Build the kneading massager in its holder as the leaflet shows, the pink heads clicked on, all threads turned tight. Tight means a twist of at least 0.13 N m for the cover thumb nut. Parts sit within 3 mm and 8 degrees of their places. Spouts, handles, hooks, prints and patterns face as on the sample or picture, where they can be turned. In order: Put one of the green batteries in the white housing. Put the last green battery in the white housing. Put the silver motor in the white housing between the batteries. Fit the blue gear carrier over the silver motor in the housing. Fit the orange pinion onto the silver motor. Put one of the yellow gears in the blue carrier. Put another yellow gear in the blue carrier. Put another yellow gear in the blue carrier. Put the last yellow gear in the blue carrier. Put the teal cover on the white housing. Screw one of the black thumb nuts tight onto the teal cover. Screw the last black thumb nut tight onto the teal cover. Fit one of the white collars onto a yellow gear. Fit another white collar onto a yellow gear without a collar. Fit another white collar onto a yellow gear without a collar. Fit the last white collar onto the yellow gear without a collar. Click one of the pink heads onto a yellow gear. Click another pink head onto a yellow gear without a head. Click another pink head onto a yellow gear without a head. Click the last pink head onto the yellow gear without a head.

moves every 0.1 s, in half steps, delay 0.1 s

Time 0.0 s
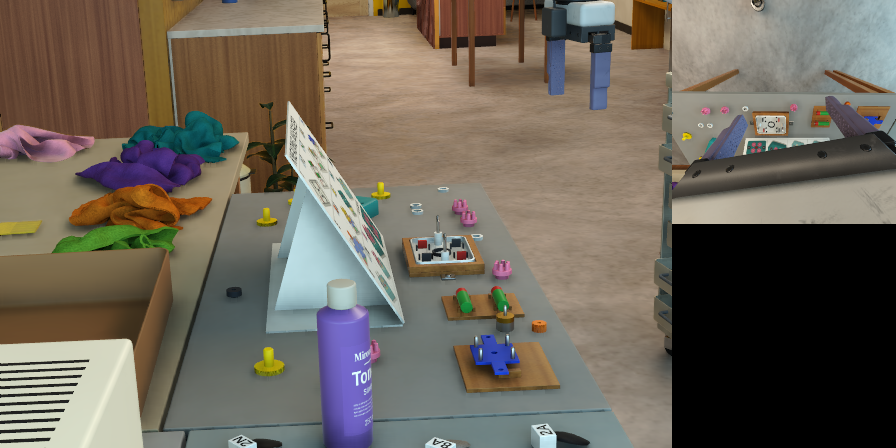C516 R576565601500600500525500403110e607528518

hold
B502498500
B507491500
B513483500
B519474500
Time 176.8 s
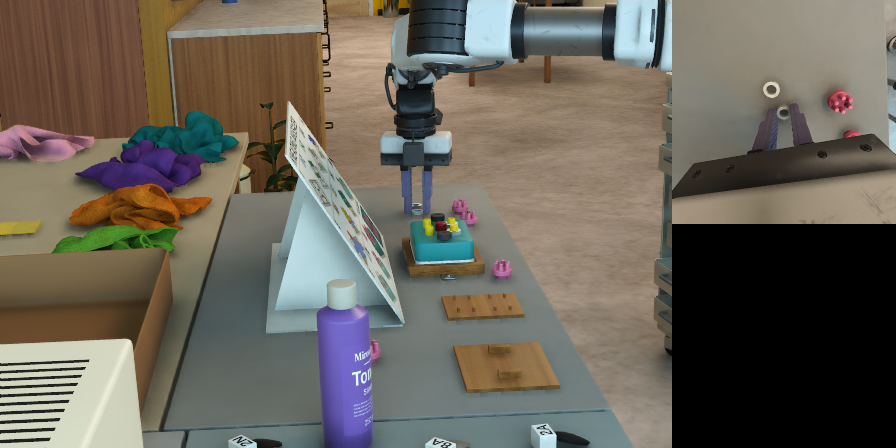C516 R527622672500600500598500480018e531537585

hold
R500502500500500500493
R500502500500500500504
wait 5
R500484486500498500500
R499468468500494500500
R497460436500488500500
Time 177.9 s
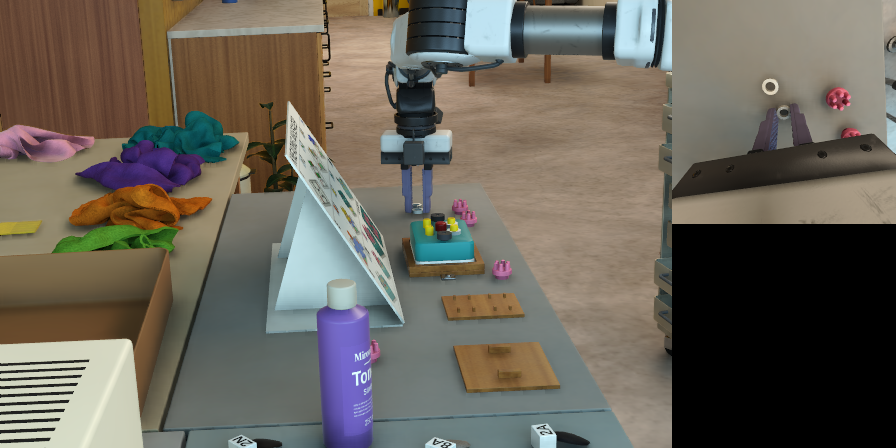C516 R527619669499600500598501482018e531535582

R500462405500484500500
R499462383500480500500
R499462374500480498500
R499464372498478498500
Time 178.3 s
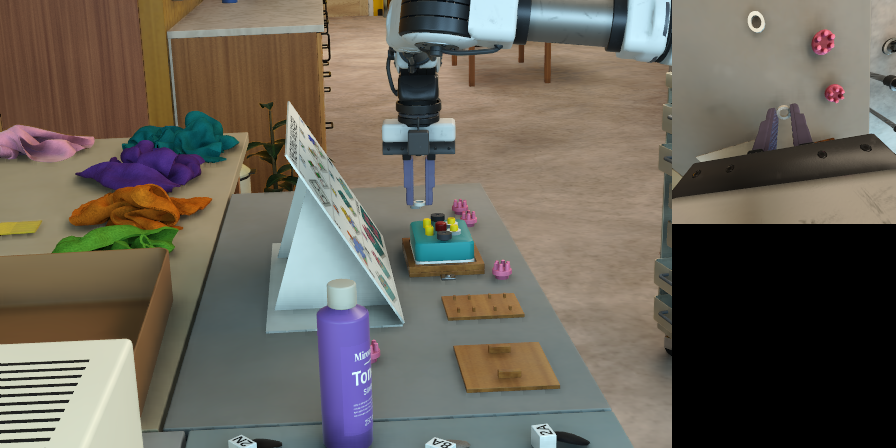C516 R527611647499600501600501495018e528526560

R501464372498478498500
R500468378498478498500
R500474389500480500500
R500494417500484500500
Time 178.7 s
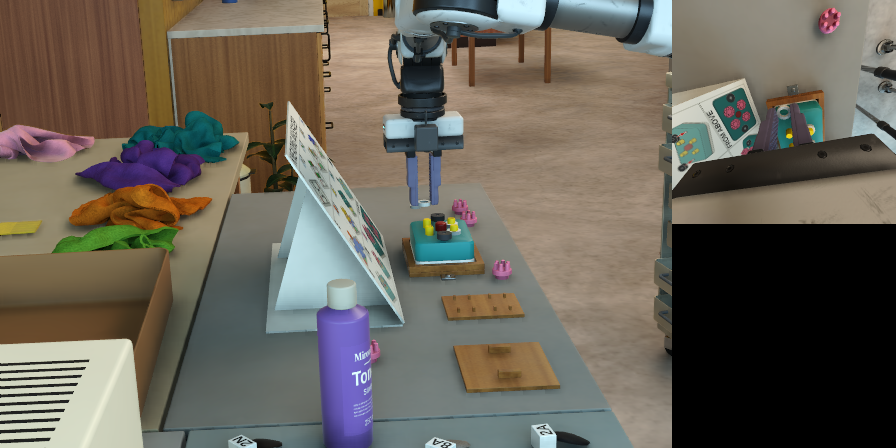C516 R527605625500600500600500508018e531520542

R501512445500488500500
R500516474
hold
hold
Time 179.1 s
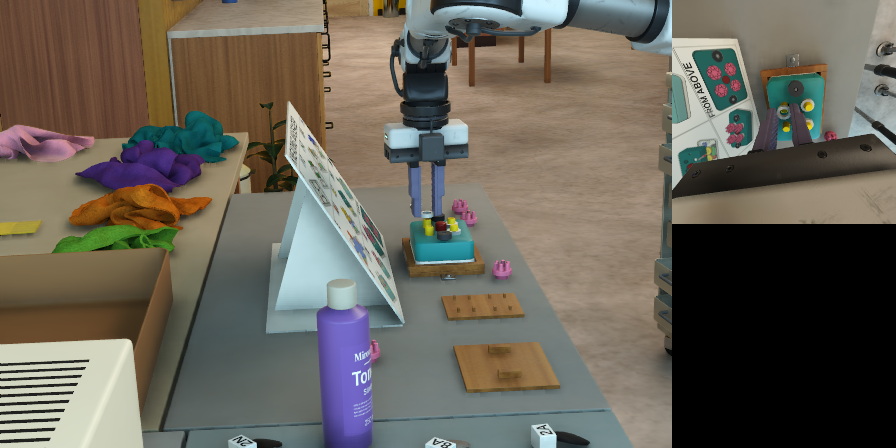C516 R527607615500600500599500515018e535518530

hold
R500502502
R500506502500500498500
R500510500
R500512500
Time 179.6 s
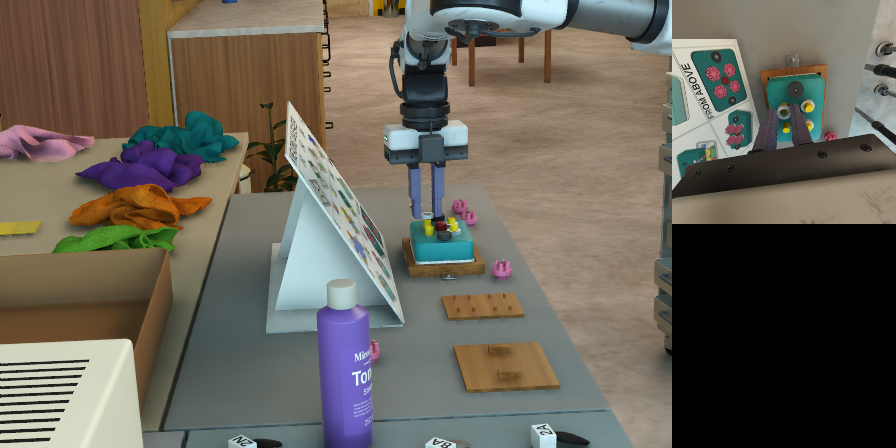C516 R527608615501600500599499515018e535519530

R500512500
R500512500
R500512500
R500510500
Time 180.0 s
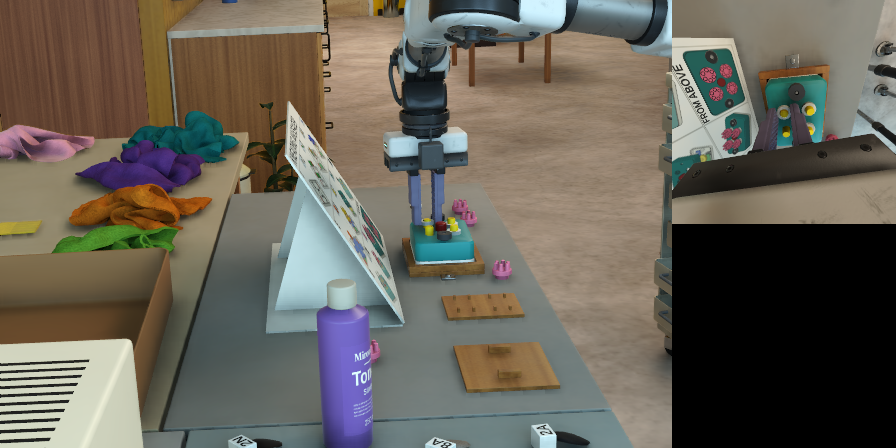C516 R527610615501600500599499515018e534520530

R500506500498500500510
R500502500498500500505
R500500500500500500500
hold
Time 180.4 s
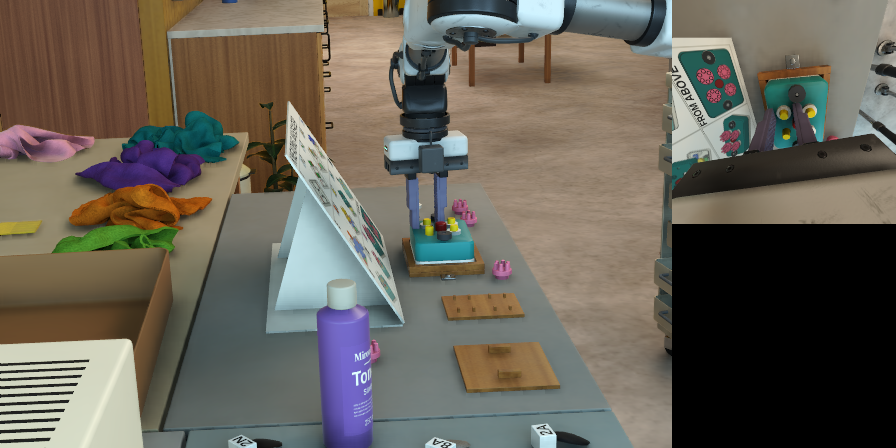C516 R527611615500600499599500515028e534521531

hold
hold
hold
R501480506
R501462516
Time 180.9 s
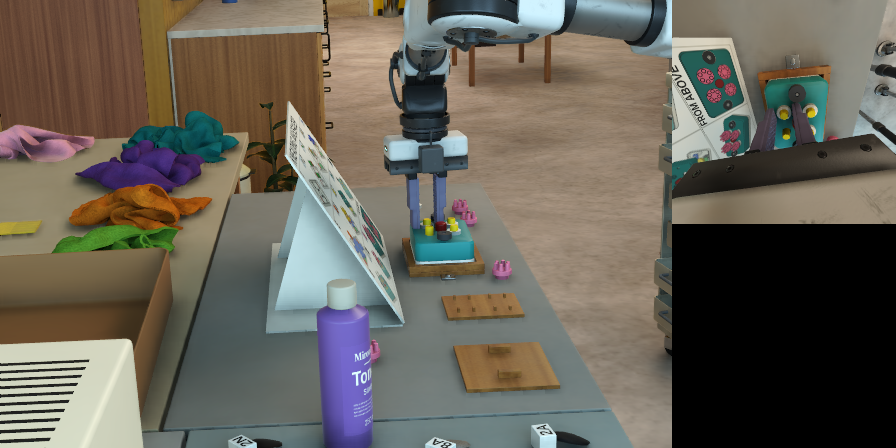C516 R527611615501600500599499515023e534520531

R500464547
R499482579
R500502609
R500516622500500500507
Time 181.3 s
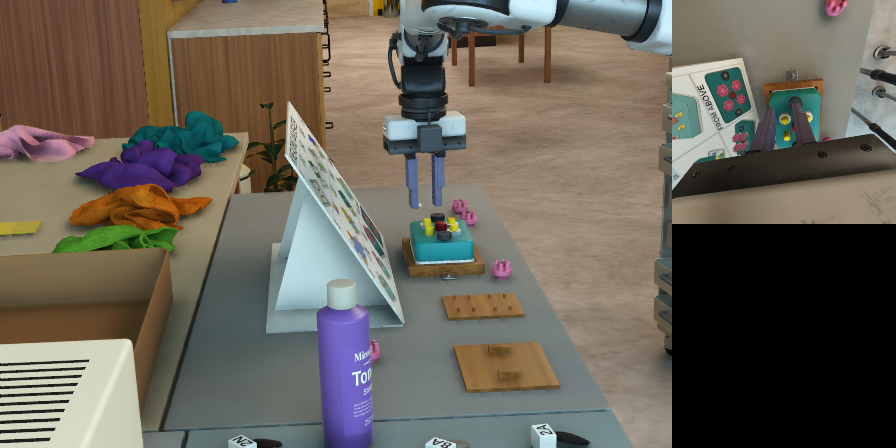C516 R527605627500600499599500515023e531520544

R501524628
R499526628
R499526628
R501528626
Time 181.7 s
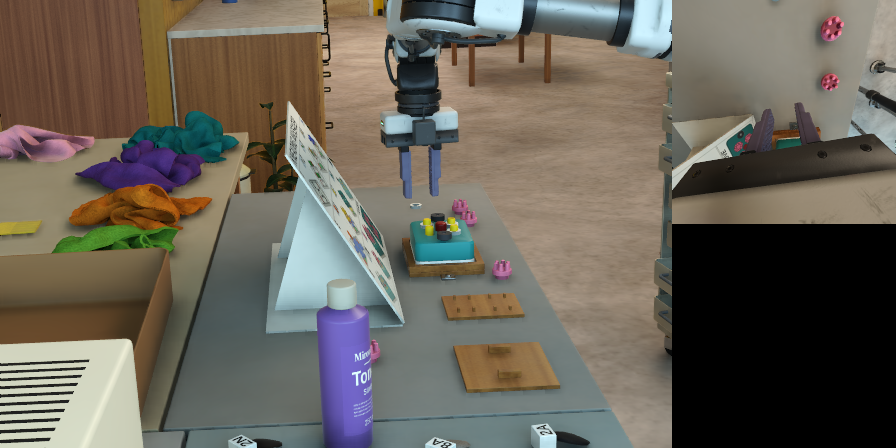C516 R527609649501600499599500515030e529525563

R500526620
R500526609
R499528581
R498530551
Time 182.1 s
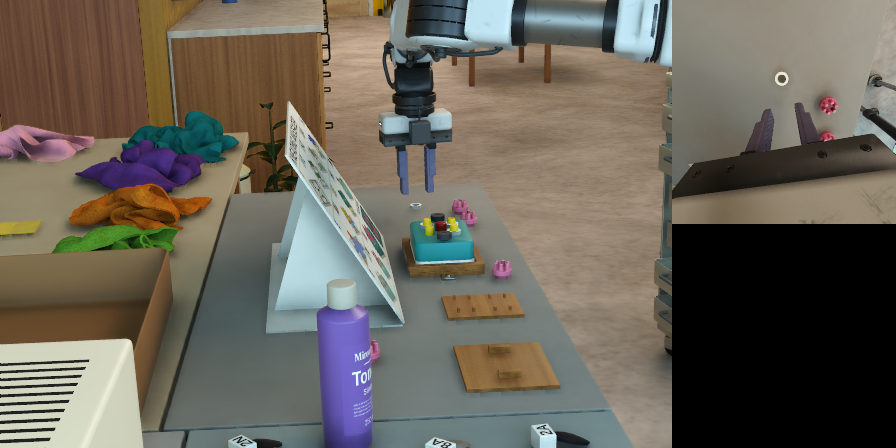C516 R527614674500600499599500515030e532532587

R498522523
hold
hold
hold
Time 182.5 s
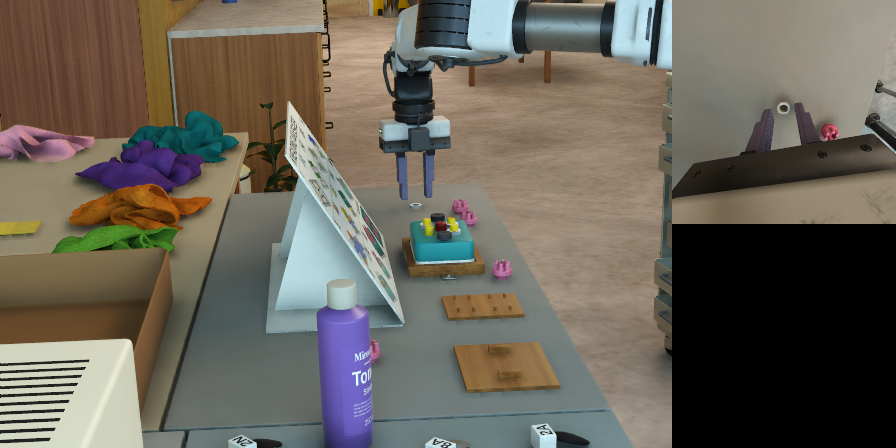C516 R527618681500600499599500515030e535536594

R498506498
R498514498
R498518500
R500516500
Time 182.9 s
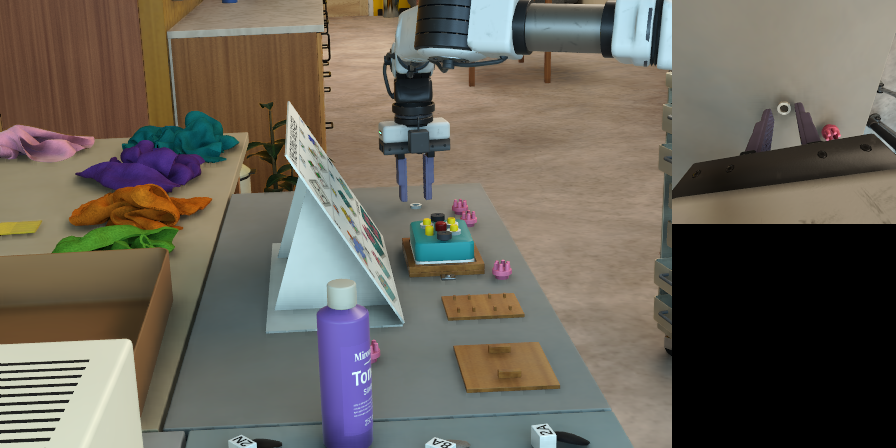C516 R527620680500600499599500515030e535537594

R500510500
R500506500
hold
hold
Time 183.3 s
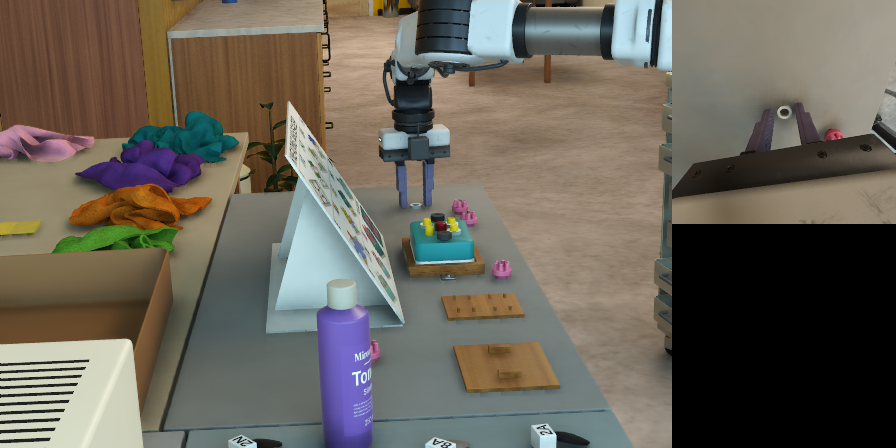C516 R527622680500600500599500515030e535538594

R500500500502500500483
hold
hold
hold
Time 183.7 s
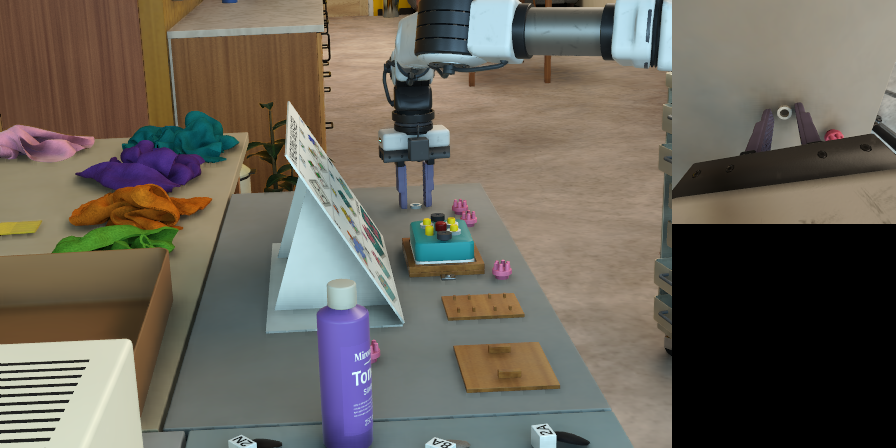C516 R527622680500600500599500515030e534538594

hold
hold
hold
R500500500500500500494
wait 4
R502502500
hold
hold
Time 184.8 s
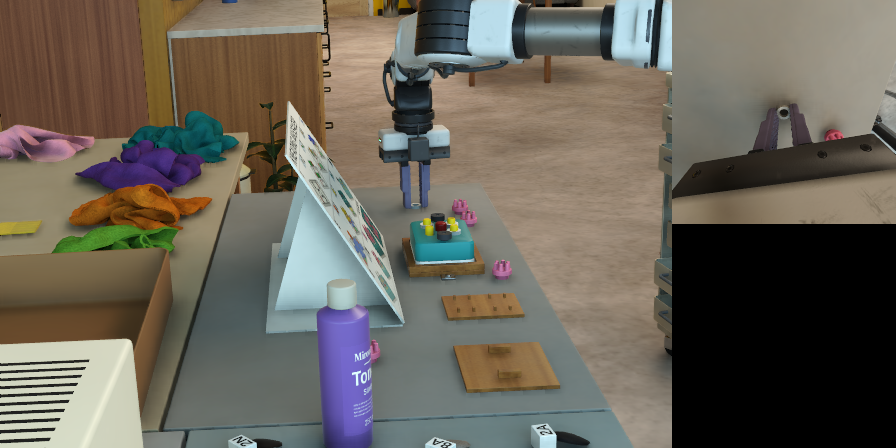C516 R527622680500600501599500515017e534538594

hold
R500486486
R500470464500502500500
R498460427500506500500
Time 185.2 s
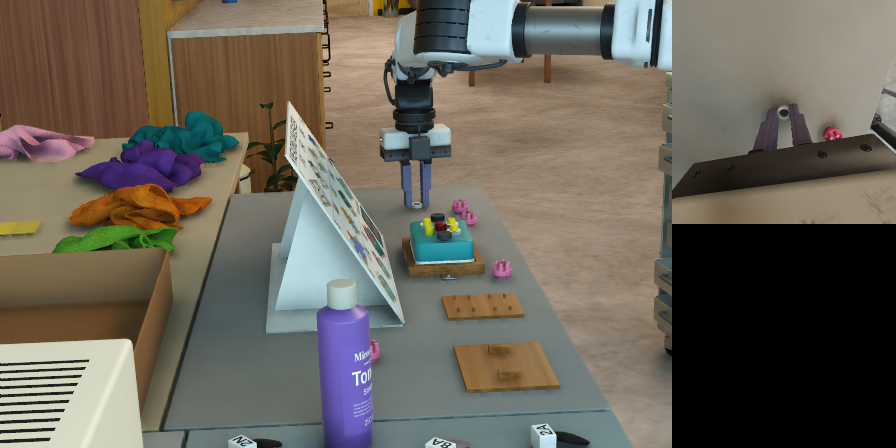C516 R527620679500600500599500515017e534538593

R499464397500510500500
R499466374500512500500
R500468366498514498500
R502466364498514498500
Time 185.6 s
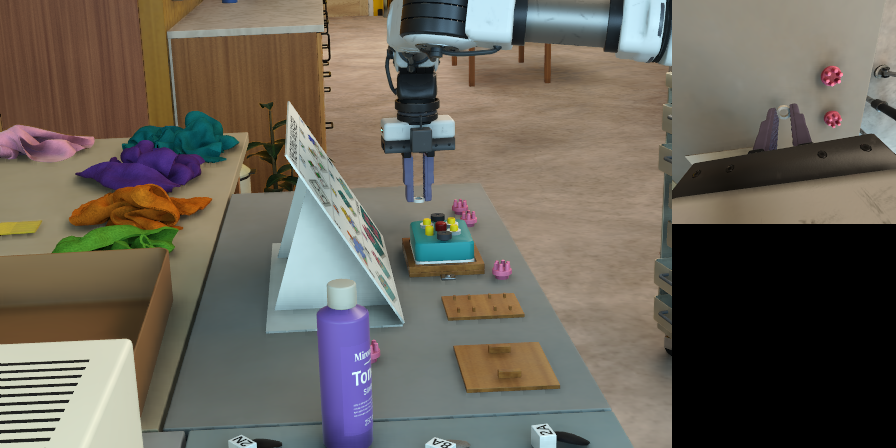C516 R527612654500600501600500506017e529528567

R502466364500514498500
R500466364500514498500
R500470364498514498500
R498474368498512500500
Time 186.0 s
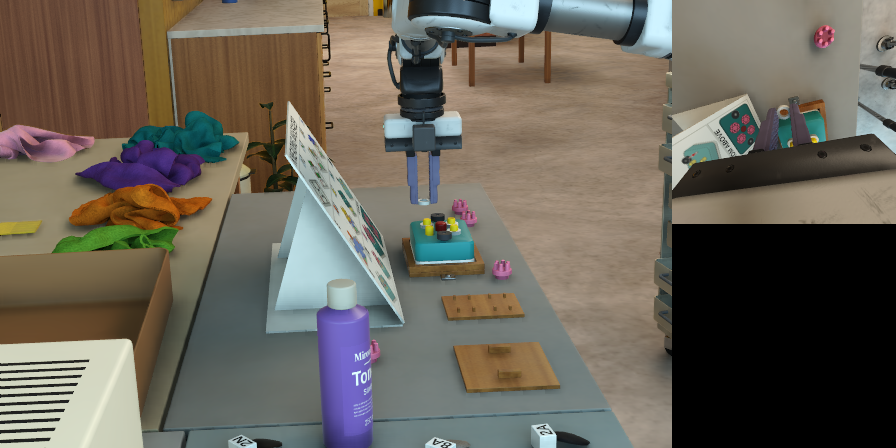C516 R527605626500600501600500496017e532520540

R500484378500512500500
R499504411500510498500
R499522445498508498500
R500522476
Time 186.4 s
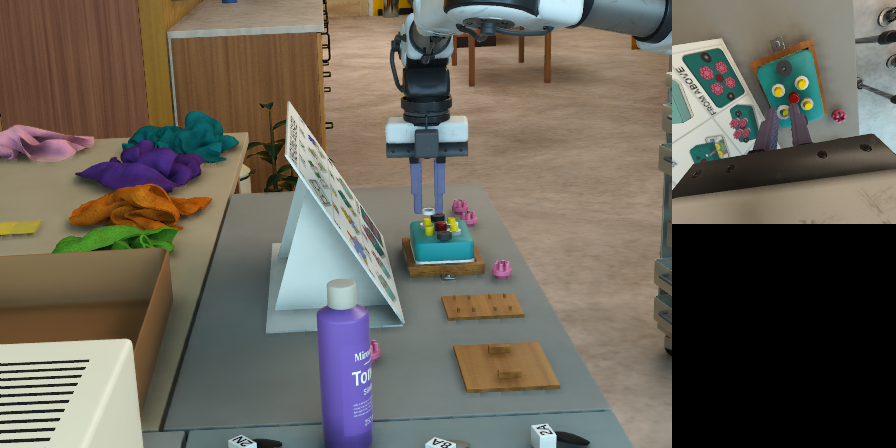C516 R527604608501600501600499490017e538518523

hold
hold
hold
R498502502
R500506500
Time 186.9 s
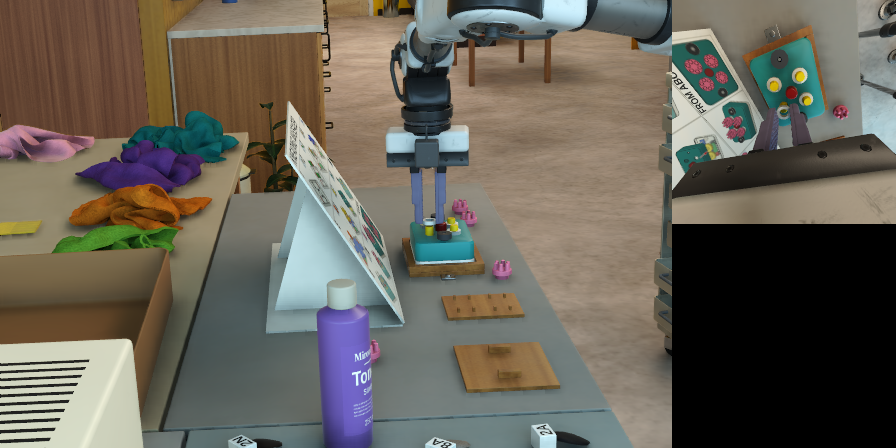C516 R528607606501600500599499489017e538519522

R500510500
R500512500
R500512500
R500512500
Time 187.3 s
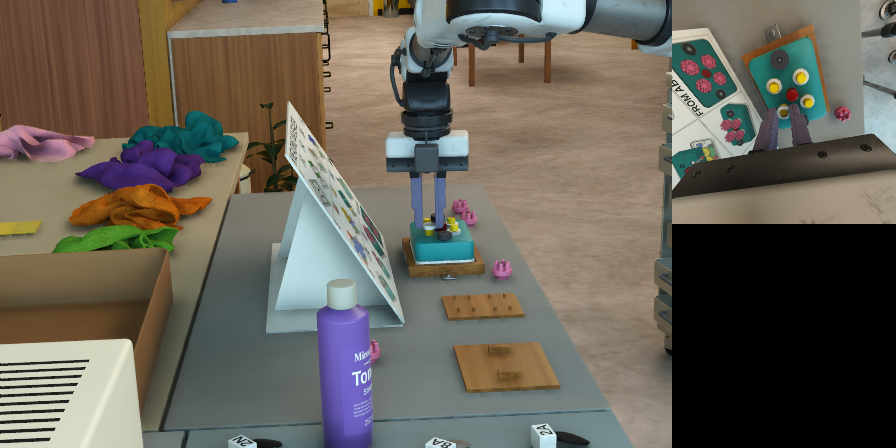C516 R528609606501600500599499489017e538520522

R500512500
R500510500
R500508500500500500510
R500502500500500500507
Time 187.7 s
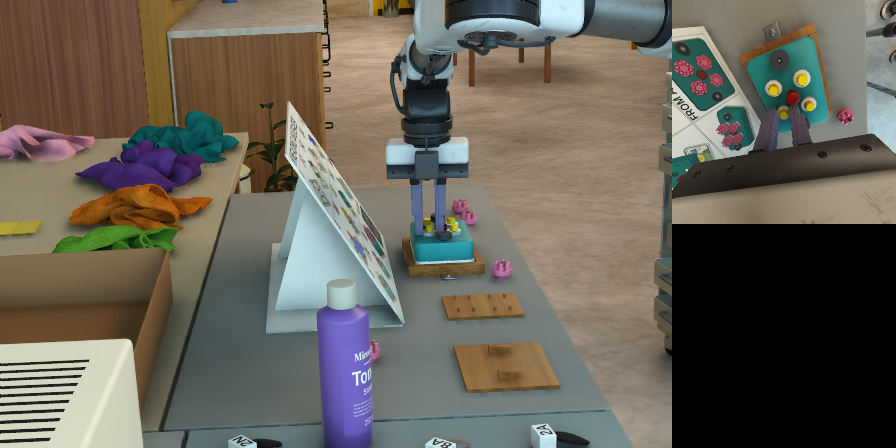C516 R528611606501600500599499489017e537521522

hold
hold
hold
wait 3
R503480506
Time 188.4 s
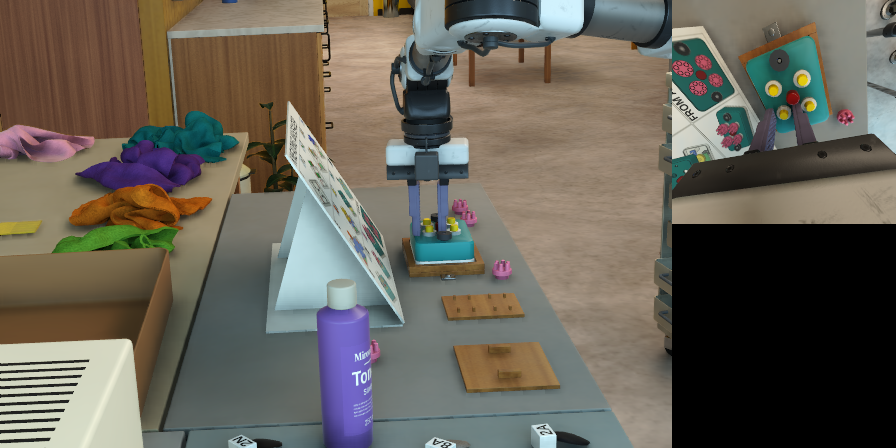C516 R528611606501600500599499489024e537521522

R507462515
R517460540
R528474568
R538494595
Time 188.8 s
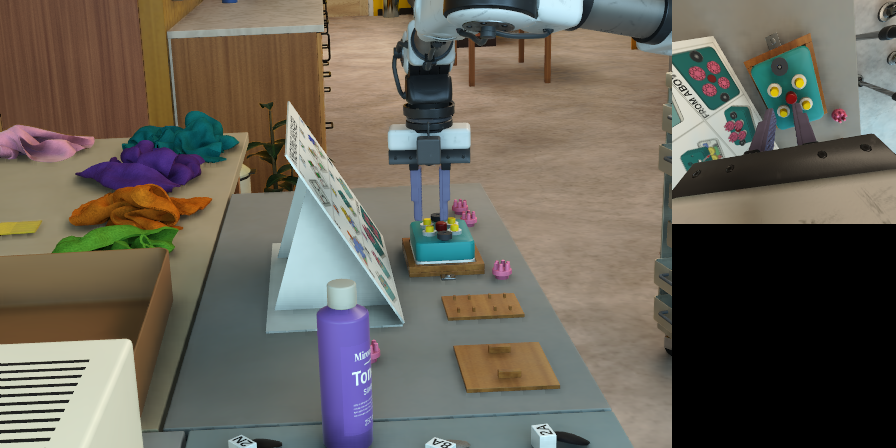C516 R530605612501600500599499489024e536518528

R544510608500502500508
R547518614
R547520614
R544522606
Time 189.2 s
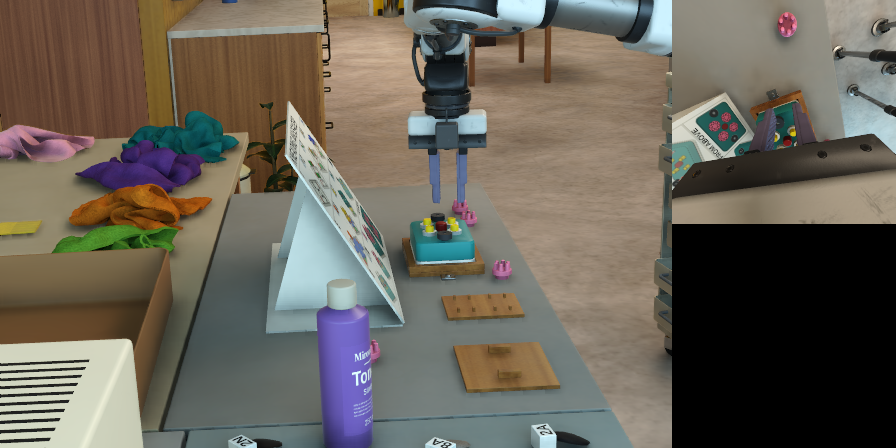C516 R539606634501600500599499488032e530521551

R540526593
R529530566
R517532540
R507522517
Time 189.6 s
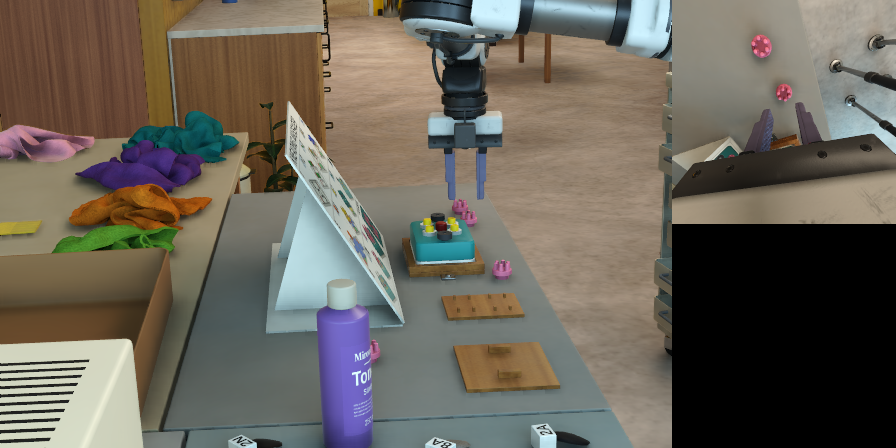C516 R546612650501600499599499488032e529526567

hold
hold
hold
hold
R500510500500500502500
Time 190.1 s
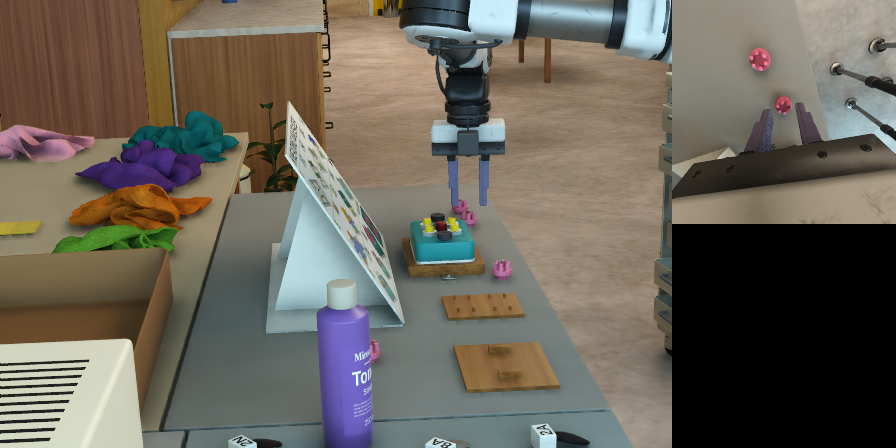C516 R546614652501600500599499488032e529527568

R498518500
R500522500
R500520500
R500514500
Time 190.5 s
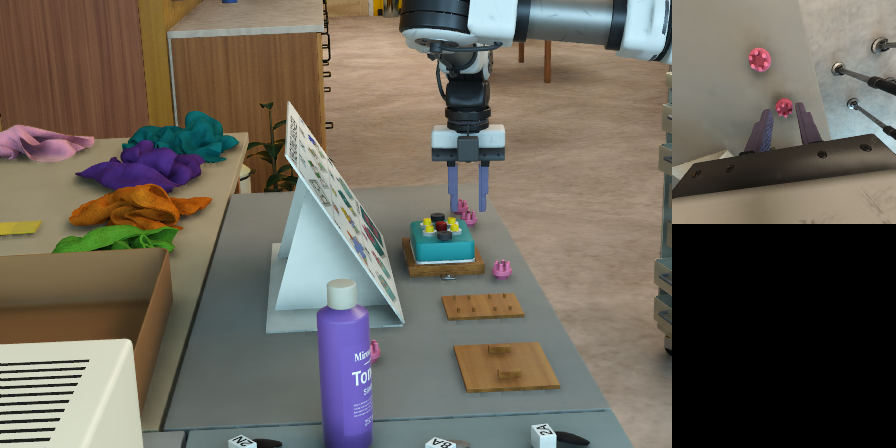C516 R546617652500600500599500488032e529529568

R500508500
hold
hold
R500500500500502500479
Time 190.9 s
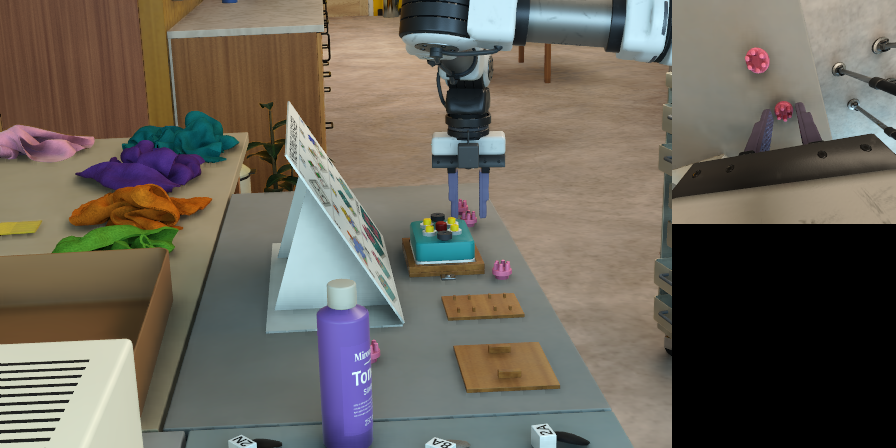C516 R546619652500600500599500488032e529529568

hold
R498500500500500500500
hold
R500500500
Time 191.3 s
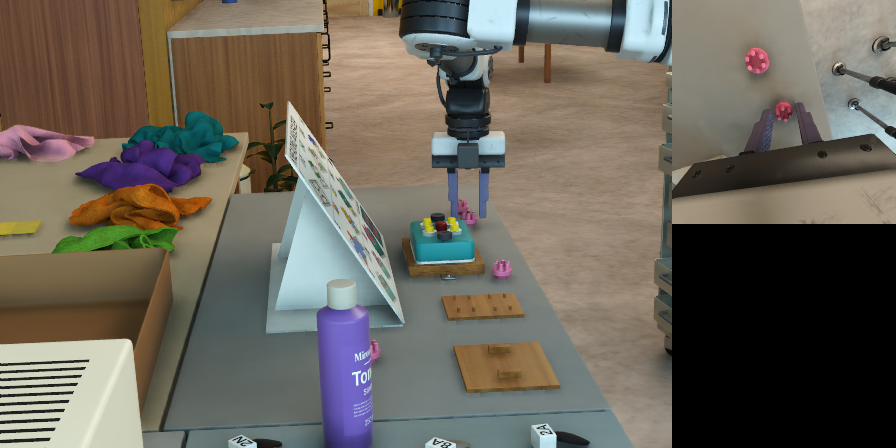C516 R546619652500600500599500488021e529529568

hold
hold
hold
R496484490
R494468475500498500500
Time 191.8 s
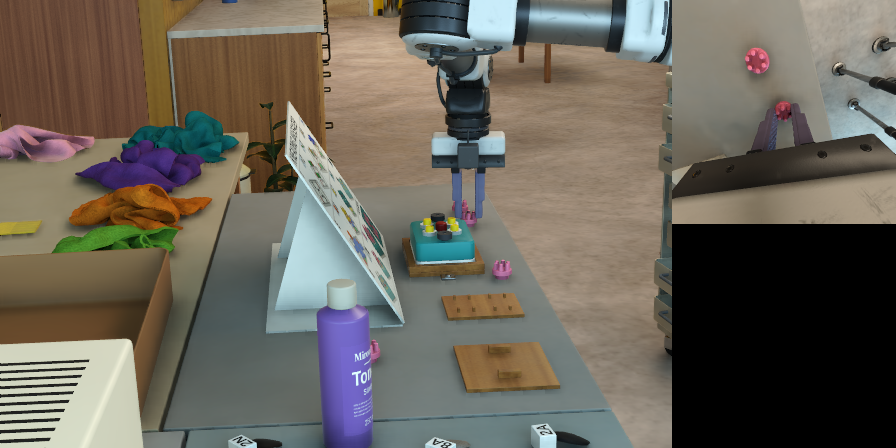C516 R546618651500600500599500488020e529529568

R485456446500494500500
R478454418500490500500
R471452399500488500500
R470452393500488498500
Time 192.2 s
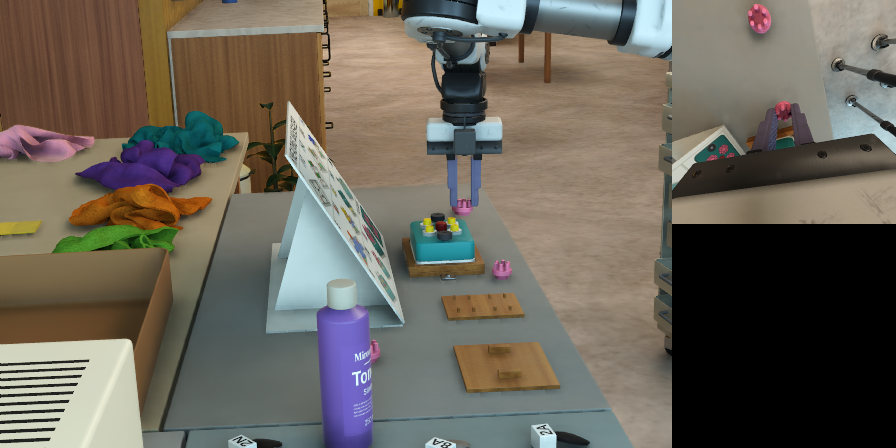C516 R542609636499600501600501493020e530521551

R471458397498490498500
R474468407498490500500
R480488430498492500500
R487506456500494500500
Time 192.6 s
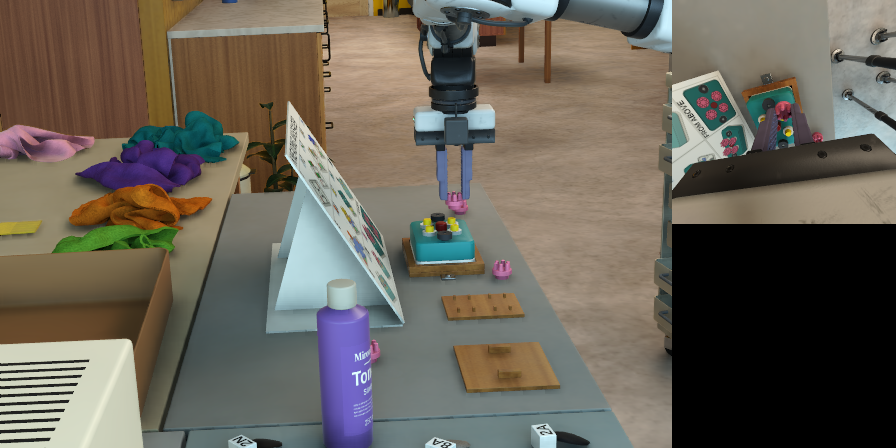C516 R537602618500600500600500501020e535515532

R495512481500496498500
R499506494
hold
hold
R500504500
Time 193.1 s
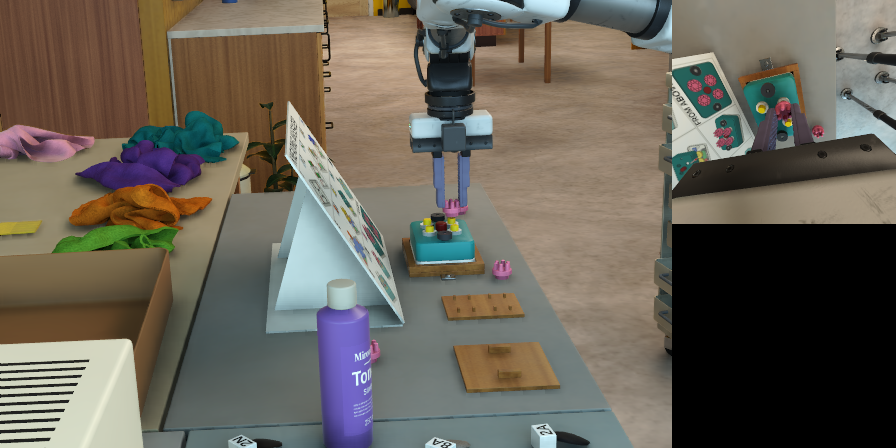C516 R536603615501600500600499502020e536516529

R498508500
R498510500
R498510500
R498512500
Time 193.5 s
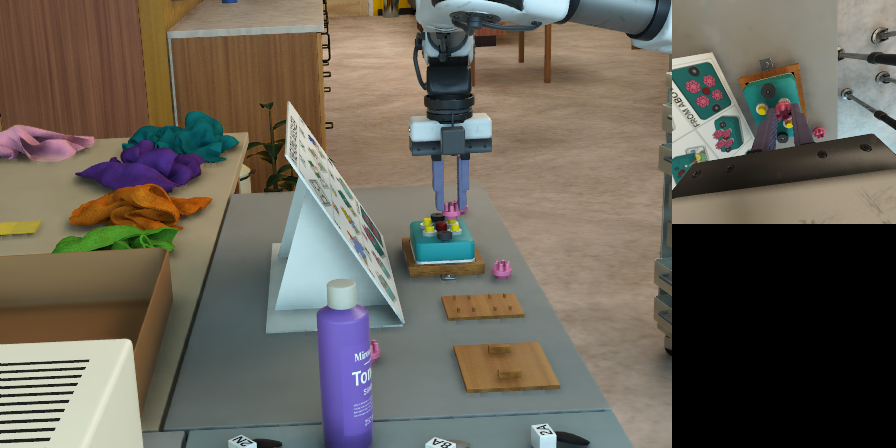C516 R536605615501600500600499502020e535517530

R496514501
R494516499
R492518499
R490520500
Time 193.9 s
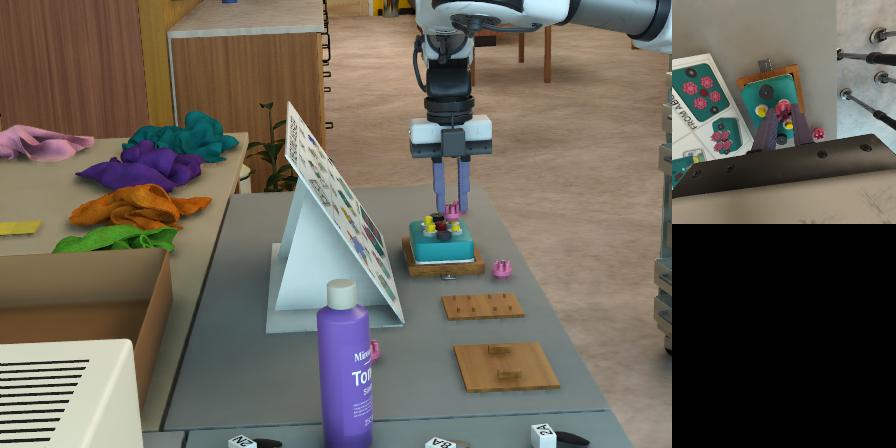C516 R536605615502600500600498502020e535518530

R488522498499500504500
R489520498
hold
hold
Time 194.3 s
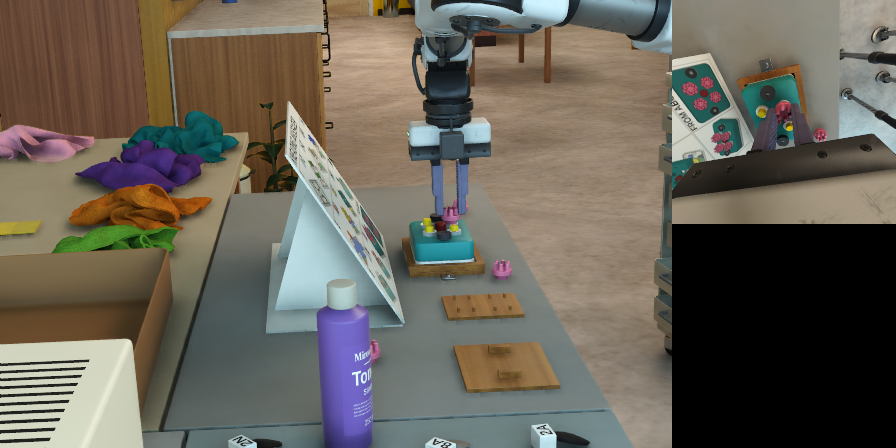C516 R536606615501600500600499502020e535518530

R496508499
R500502498500500502510
R500500498500500502505
hold
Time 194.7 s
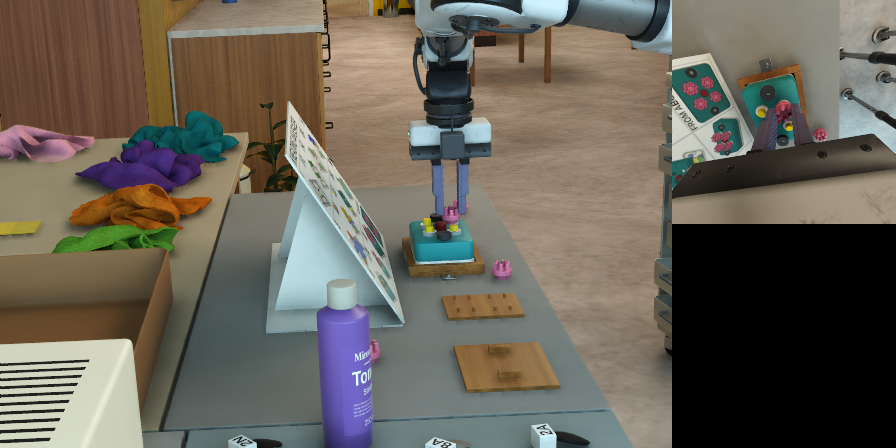C516 R536606615501600500600499502023e535518530

R500500500
hold
hold
R500498502
R501486508
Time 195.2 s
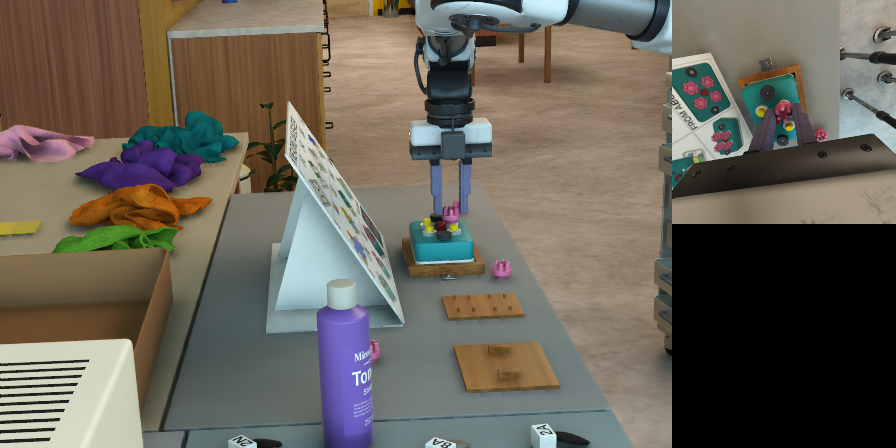C516 R536606615500600500600500502025e535517530

R504476522500502500500
R509484553500506500500
R514502585500510500500
R518516610500512498500
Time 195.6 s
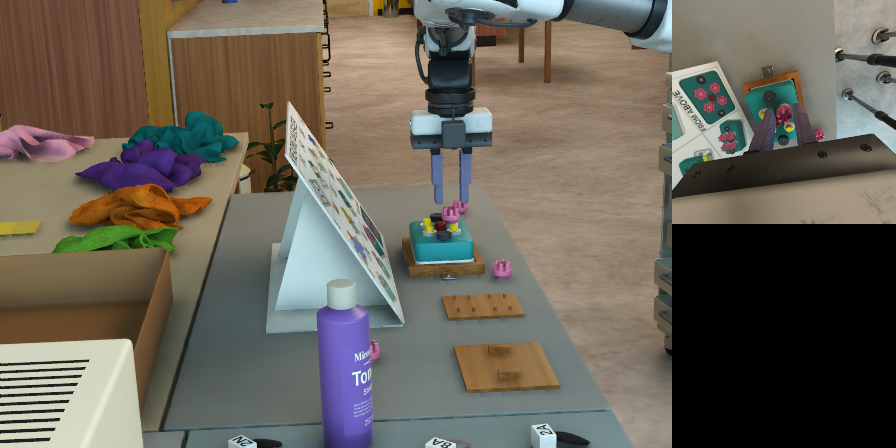C516 R537603623500600500600500499025e533517539

R520520622500512498507
R521522628500512500500
R521522628500512502500
R520522622502512502500
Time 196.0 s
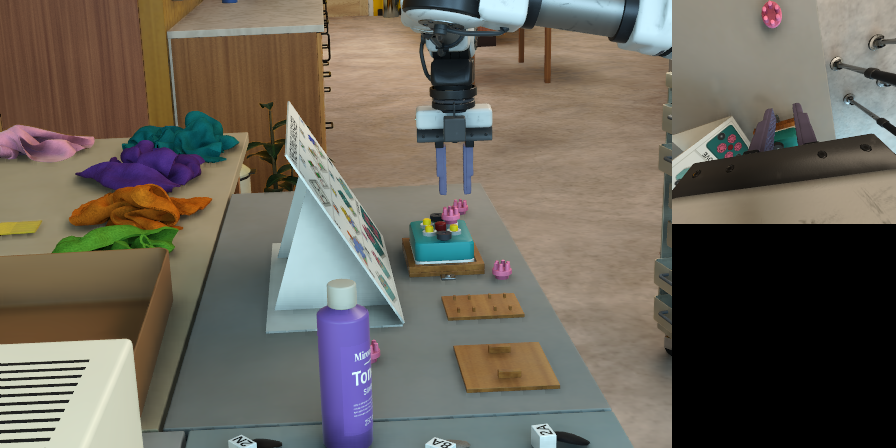C516 R541607647501600499600499491030e529523565

R518522609502512502500
R513526581502510500500
R509528551500508500500
R504520524
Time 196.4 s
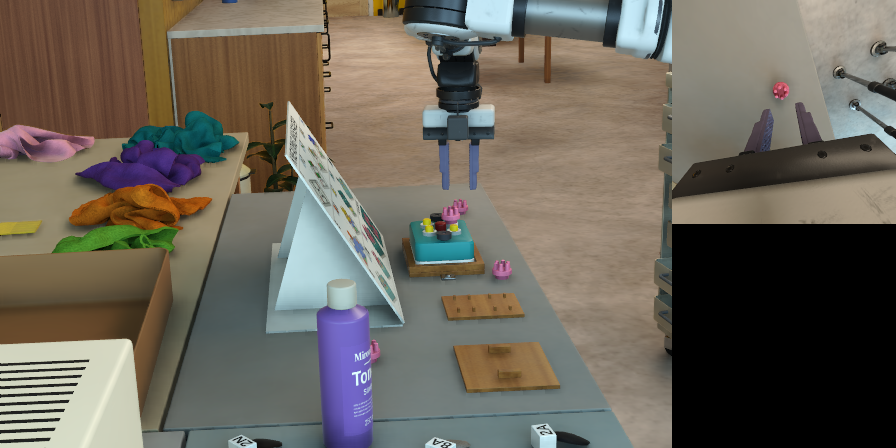C516 R544612667500600500599500483032e531529583

hold
hold
hold
hold
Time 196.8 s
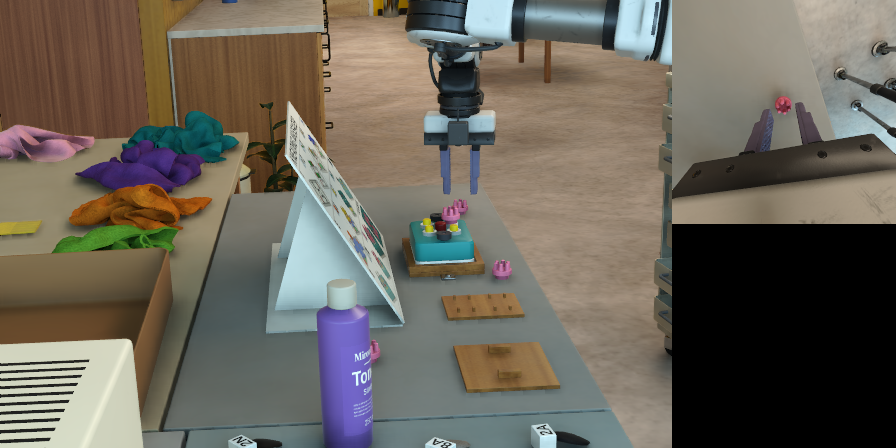C516 R544614669500600500598500482032e531530584

R498510500
R498520500
R500524500
R500520500
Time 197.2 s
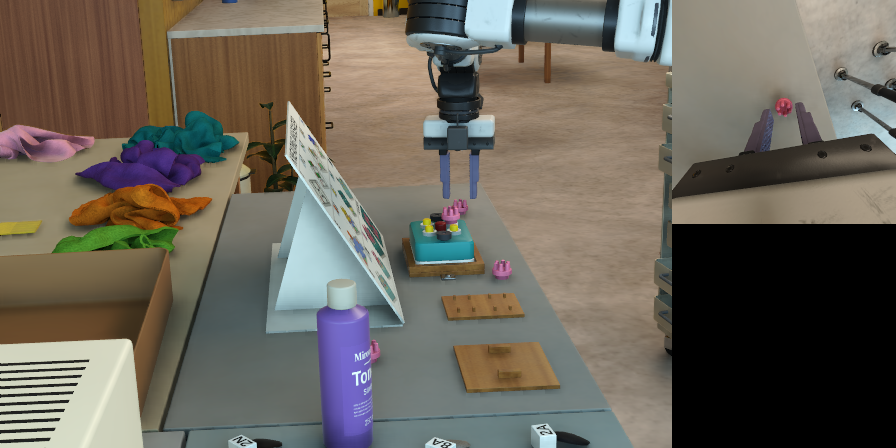C516 R544617669500600500598500482032e531532584

R500514500
R498508500
hold
hold
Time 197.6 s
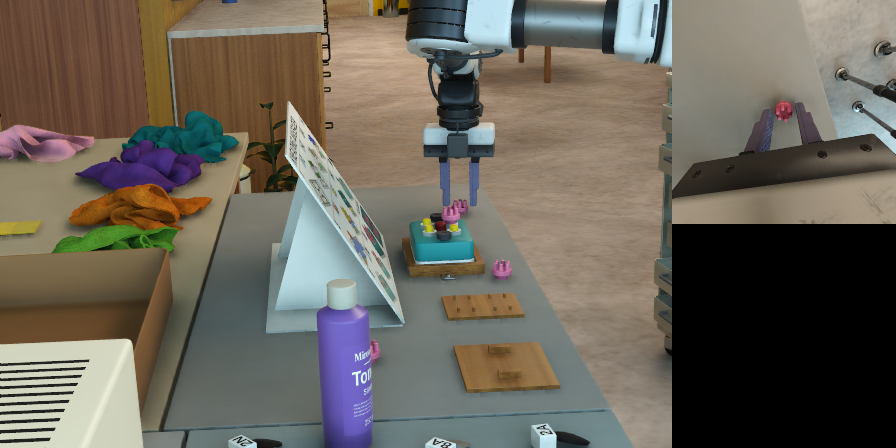C516 R544619669500600500598500482032e531533584

R502500500502500500479
hold
hold
hold
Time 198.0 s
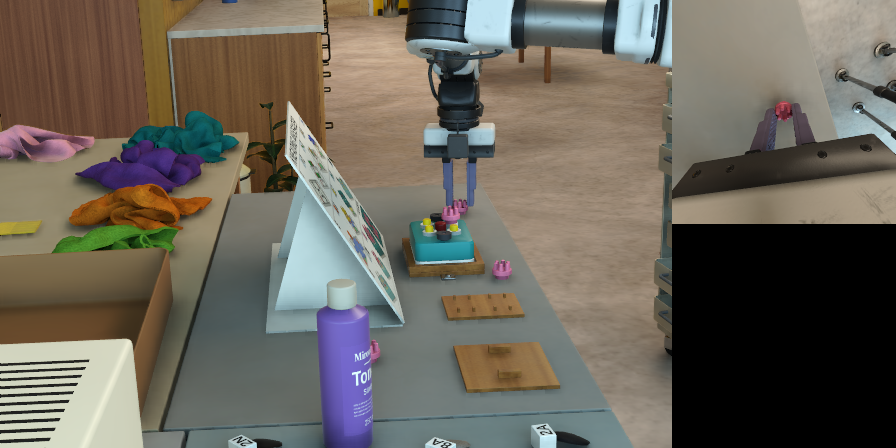C516 R544619669500600501598500482020e531533584

hold
hold
R496484487
R489468469500496500500
R477460437500492500500
